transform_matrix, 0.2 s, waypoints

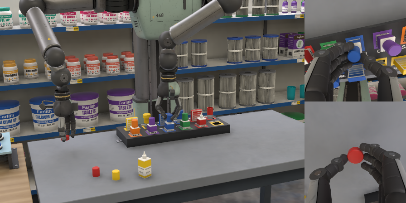R 270 -519 61, 1 -1 -100, -92 39 -1, 30, tips 0 -24 145, 23 18 146, 0 23 147, -23 19 146. L 304 -96 99, 0 -1 -100, -27 -96 0, 17, tips 0 16 144, 23 -11 145, 0 -19 147, -23 -12 145. Base. Camera 1908 -711 608, -92 31 -25, 33 94 -3
right matrix: -0.392 -0.920 0.011 0.270 -0.920 0.392 -0.005 -0.519 0.001 -0.012 -1.000 0.061; gripper: 0.030; thumb: 0.000 -0.024 0.145; index: 0.023 0.018 0.146; middle: 0.000 0.023 0.147; ring: -0.023 0.019 0.146
left matrix: 0.963 -0.269 0.004 0.304 -0.269 -0.963 -0.005 -0.096 0.005 0.004 -1.000 0.099; gripper: 0.017; thumb: 0.000 0.016 0.144; index: 0.023 -0.011 0.145; middle: 0.000 -0.019 0.147; ring: -0.023 -0.012 0.145
base: 0.000 0.000 0.000

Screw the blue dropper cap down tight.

right matrix: -0.392 -0.920 0.009 0.270 -0.920 0.391 -0.007 -0.519 0.003 -0.011 -1.000 0.060; gripper: 0.014; thumb: 0.000 -0.021 0.144; middle: 0.000 0.019 0.146
left matrix: 0.716 -0.698 0.002 0.304 -0.698 -0.716 -0.005 -0.096 0.005 0.002 -1.000 0.098; gripper: 0.002; thumb: 0.000 0.010 0.142; middle: 0.000 -0.011 0.145; ring: -0.023 -0.011 0.145
base: 0.000 -0.001 -0.001
